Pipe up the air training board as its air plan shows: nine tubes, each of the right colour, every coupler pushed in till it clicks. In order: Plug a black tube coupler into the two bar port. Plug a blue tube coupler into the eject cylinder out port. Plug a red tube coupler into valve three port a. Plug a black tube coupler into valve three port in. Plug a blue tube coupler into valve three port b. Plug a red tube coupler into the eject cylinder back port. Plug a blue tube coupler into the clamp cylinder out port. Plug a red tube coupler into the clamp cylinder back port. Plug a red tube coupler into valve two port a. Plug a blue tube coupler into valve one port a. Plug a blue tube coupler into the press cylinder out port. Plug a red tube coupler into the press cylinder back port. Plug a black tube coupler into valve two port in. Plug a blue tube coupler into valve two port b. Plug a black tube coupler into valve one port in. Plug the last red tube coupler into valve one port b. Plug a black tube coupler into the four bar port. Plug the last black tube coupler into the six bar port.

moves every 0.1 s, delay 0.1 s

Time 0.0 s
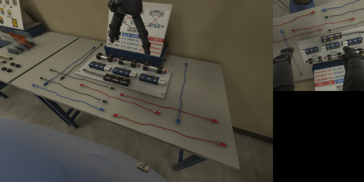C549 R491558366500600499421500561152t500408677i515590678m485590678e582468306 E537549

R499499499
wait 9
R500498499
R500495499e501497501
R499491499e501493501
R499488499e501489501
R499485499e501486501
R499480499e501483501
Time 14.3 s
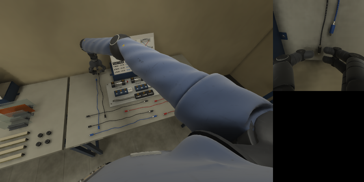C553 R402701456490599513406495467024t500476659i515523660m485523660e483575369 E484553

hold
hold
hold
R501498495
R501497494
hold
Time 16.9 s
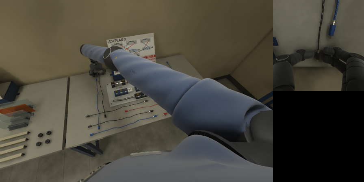C553 R401709455490599513404494472024t500476658i515523659m485523660e475586361 E484553

hold
hold
hold
hold
hold
R503497495
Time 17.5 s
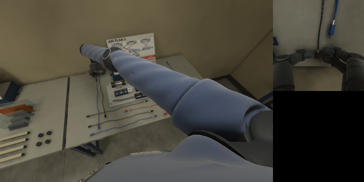C553 R400709455490599513404494472024t500476659i515523660m485523660e474586360 E484553

R504495495
R504495494501501500500
R505497494
R504500494
R503501495
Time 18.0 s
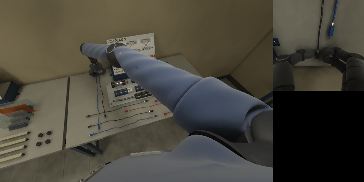C553 R401708454491599514404495472024t500476659i515523660m485523660e479583365 E484553

R502502496
R502503496
R501497497
hold
R502498496
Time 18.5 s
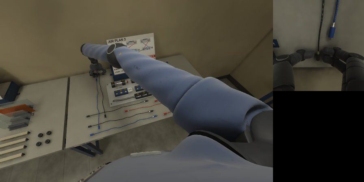C553 R401709454490599514404495472024t500476659i515522660m485523660e478584364 E484553

hold
hold
hold
R503497497
hold
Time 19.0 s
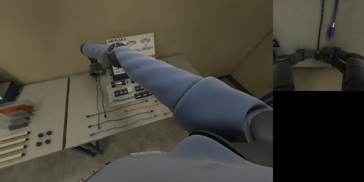C553 R401709454490599514404495472024t500476659i515522660m485523660e479583365 E484553

hold
R501498497
hold
hold
hold
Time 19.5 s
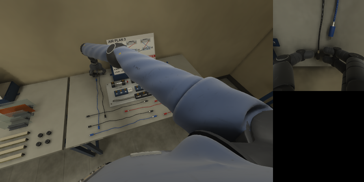C553 R401708455491599514404495472024t500476659i515522660m485523660e478583364 E484553

hold
R504498496
R504498495
hold
hold
hold
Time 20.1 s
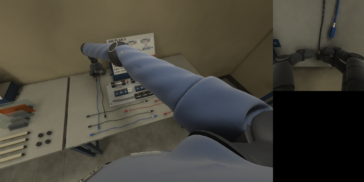C553 R402708454491599514404495472024t500476659i515522660m485523660e480582366 E484553

Rt500505500i500495500m500495500
hold
R502498497i500495500m500495500
Rt500503500i500495500m500495500
Rt500503500i500495500m500495500
Rt500503500i500495500m500495500
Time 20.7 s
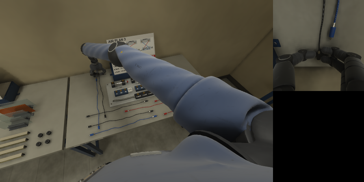C553 R402708454490599514404495472013t500481659i515517660m485517660e480582366 E484553

Rt500504500i500495500m500495500
Rt500504500i500495500m500495500
Rt500504500i500495500m500495500
R502499496t500504497i500496498m500495497
R502501496t500510494i500492495m500490494
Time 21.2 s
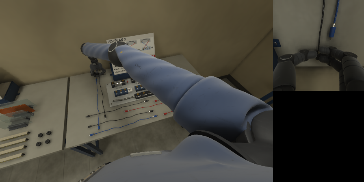C553 R401708454490599514404495472004t500485659i515510661m485513662e480582366 E484553

Rt500515491i500488493m500486492
Ri500489493
hold
R502501496
Rt500514491i500489493
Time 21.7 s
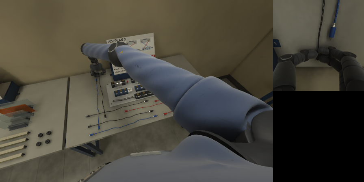C553 R401708454490599514404495472002t500486659i515509661m485513661e480583366 E484553

hold
hold
hold
hold
hold
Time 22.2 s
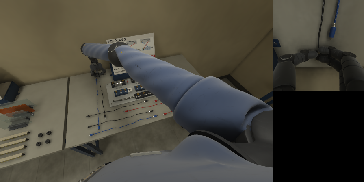C553 R401708454490599514404495472003t500486659i515509661m485513661e480583366 E484553

hold
hold
hold
R502488496
R504477495
R509464493500502500500
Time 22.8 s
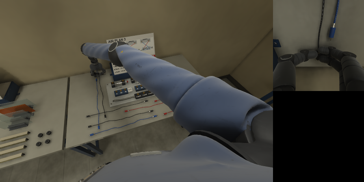C553 R402707454491599514404495472003t500486659i515508661m485513662e481581367 E484553

R515457488499505500500
R521453485498511502500
R527456480497517503500
R534459476497524504500
R538464472496531504500
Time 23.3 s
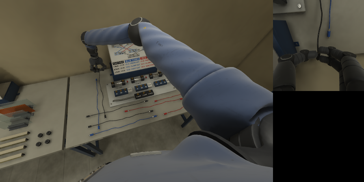C553 R410686448491598515401492488003t500486659i515508661m485513662e508562383 E484553

R541472471495535505500
R540479471495536505500
R540485472495536507500e556509506
R537490473495534510500e561515503
R536493475496532513500e567525499
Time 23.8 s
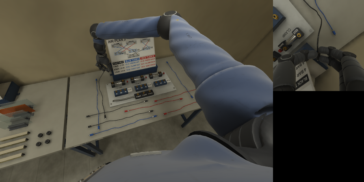C553 R432672433489598516415483549003t500486659i515508661m485513662e542561390 E484553

R534495476496530516500e571530494
R533496477496528518500
R531497479496524520500
R529499479496522522500
R529500479495521523500
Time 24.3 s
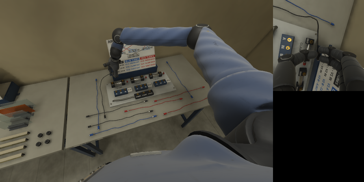C553 R449669421469593520460468586003t500486659i515508661m485513662e582574386 E484553

R529500480495519524500
R529501481494516525500e579530456
R530502480494514526500e578527450
R529502480494512527500e574526445
R530503479494510527500
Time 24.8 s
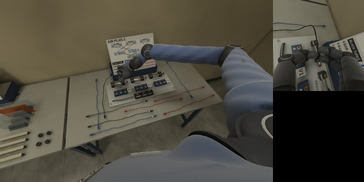C553 R464669411440576527506471595002t500486659i515508660m485513662e622590366 E484553

R530503480494508527500
R530505480495507526500
R534507478496505525500
R537509475498502525500
R538510475500501523500e531505458
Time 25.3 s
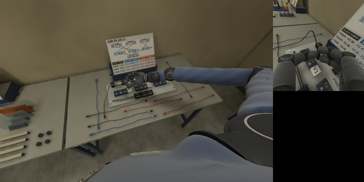C553 R479670400417546531530491595002t500486659i515507660m485513662e651599339 E484553

R538516475502500519500e524503466
R534520477503499514500
R525525483503499508500
R515526489
R507522495m500485492
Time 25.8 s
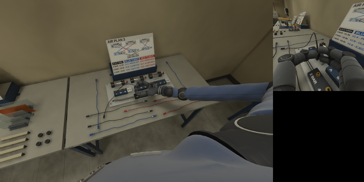C553 R497678389407520531531498595001t500486659i515507660m485513662e662601323 E484553

R502516497t500511494i500493496m500488494
R500508498
hold
Rt500511493
hold
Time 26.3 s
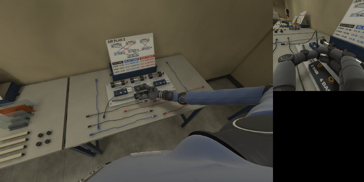C553 R499686387407519531531498595002t500486660i515507660m485513662e661605321 E484553

hold
hold
R498499500
R497499501
R497499501
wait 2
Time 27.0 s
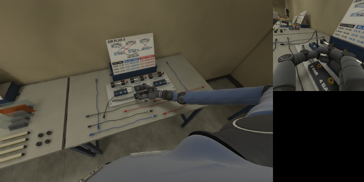C553 R499686388407519531531498595002t500486660i515507660m485513662e660605322 E484553

hold
R500499499
R500502499
R500503500499500501500
R501503501
R501503501
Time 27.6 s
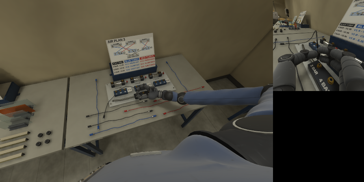C553 R499687388407518531531499595002t500486660i515507660m485513662e660606322 E484553

R501503500499501500500
R501503500499501501500
R501503501
R500503501499500500500
R500503500
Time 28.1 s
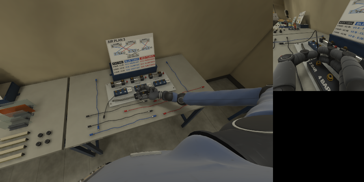C553 R500690389407518531532501595002t500486660i515507660m485513662e660607321 E484553

R499503499
R499504499
R499504499
R500506498t500513492i500492495m500486493
R500508499t500514491i500491494m500485492
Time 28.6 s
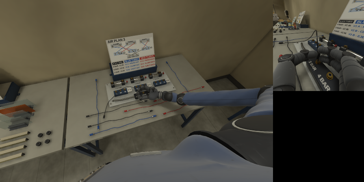C553 R500691390407518531532501595002t500486660i515507660m485513662e659608322 E484553

R500510499t500515490i500490494m500484491
R499499499
hold
hold
hold
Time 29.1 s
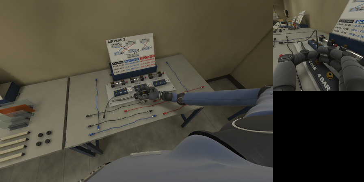C553 R500691390407518531532501595002t500486660i515507660m485513662e659608322 E484553

hold
hold
R500497498
R500494498
R499492499t500514491i500491495m500485492
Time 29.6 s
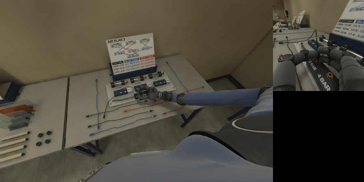C553 R500691390407518531532501595002t500486660i515507660m485513662e659608321 E484553

R499492499t500511493i500493496m500487493
hold
R500497498
hold
R499499499
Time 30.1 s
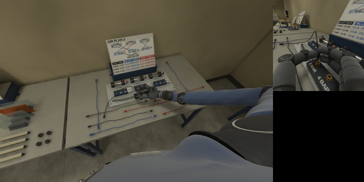C553 R500689389407518531532501595002t500486660i515507660m485513662e660607321 E484553

hold
R499499499498500498500
R499500499497501495500
R499500500496501493500t500512493
R499500499495500493500
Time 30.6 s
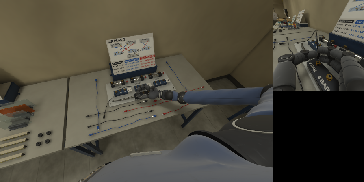C553 R500689390408522531533503594002t500486660i515507660m485513662e660606321 E484553

R500500500496500494500
R500502499498500495500
R499503499
R499503499499500499500
R499503499
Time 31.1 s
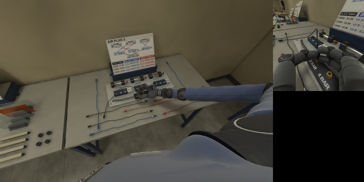C553 R500691390410532530533505594002t500486660i515507660m485513662e661603323 E484553

R499504498
R499505498t500513492i500492495m500486493
R499506498t500514491i500491495m500485492
R499507498t500516490i500490494m500484491
R499508498
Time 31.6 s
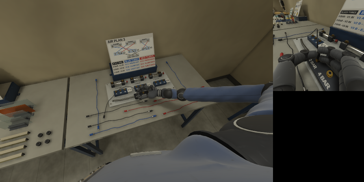C553 R500693390410533530533505594002t500486660i515507660m485513662e660604323 E484553

R499507498
R499509498
R499499499500500500500
hold
hold
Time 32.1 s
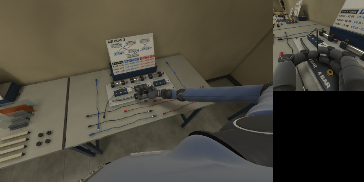C553 R500694390410533530533505594001t500486660i515507660m485513662e660605324 E484553

hold
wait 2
Rt500515490i500491494m500485491
Rt500507494i500499497m500493494
Rt500496498i500510499m500504497
Rt500490500i500514500m500509498
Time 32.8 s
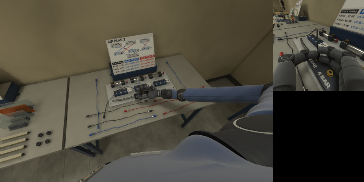C553 R500694390410533530533505594002t500486659i515508659m485514662e660605323 E484553

Rt500489501i500516501m500510499
Rt500493500i500510501m500507500
Ri500504500
hold
Ri500499500
hold
R504498497t500501500
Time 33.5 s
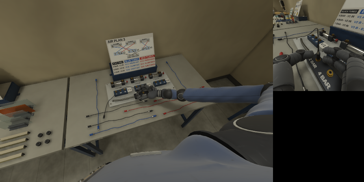C553 R500694390410532530533505594025t500475658i515523660m485523660e660605323 E484553

R514496493
R525494490
R535490486
R545485483
R552481481
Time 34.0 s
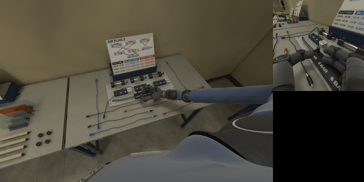C553 R510691386410533530534505594024t500476658i515523660m485523660e666598318 E484553

R550473483502499499500
R540458489506497496500
R531453495512493492500
R531464500521488486500
R532480502527485482500
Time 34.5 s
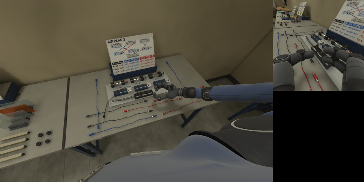C553 R534674380412536530530494595024t500476658i515523660m485523660e680571305 E484553

R530489503528483481500
R527493502528481481500
R524495501527480481500
R522496501526480482500
R520496501526478482500
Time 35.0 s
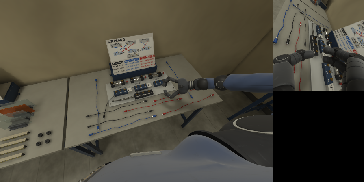C553 R551669381418551525488442581024t500476658i515522660m485523660e684555298 E484553

R520496501525477482500
R519497501524476482500
R518497501524475482500
R517497501523474483500
R517497501522473484500
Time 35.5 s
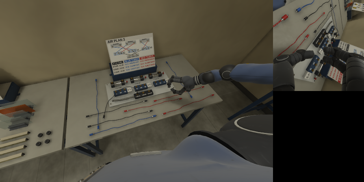C553 R562668382428566519440426530024t500476658i515522660m485523660e685549295 E484553

R517498500521473484500
R516498500520472484500
R515499500519470485500
R515499501517469486500
R516499501516469486500
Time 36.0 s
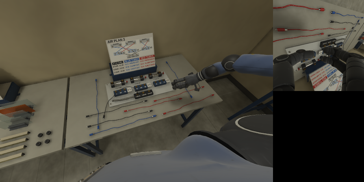C553 R573668383440579513423447464024t500476658i515522660m485523660e685548295 E484553

R516500501516469486500
R516500501516467487500
R516500501514466487500
R515500501513466487500
R515502501512465488500
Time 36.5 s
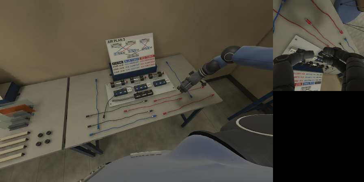C553 R582669384454589506454482413024t500476658i515522660m485523660e684551298 E484553

R516502501510465489500
R516502501509464489500
R516502501508464489500
R517503501507464490500e495510514
R517505501506463491500
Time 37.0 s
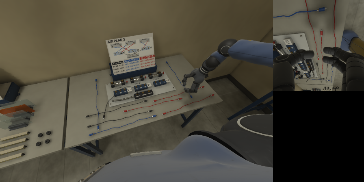C553 R592671384470595499518505402024t500476658i515522660m485523660e682556303 E484553

R519506502505459491500
R519508501503461491500
R518509500502462492500
R519511501501462493500
R519514501500462493500
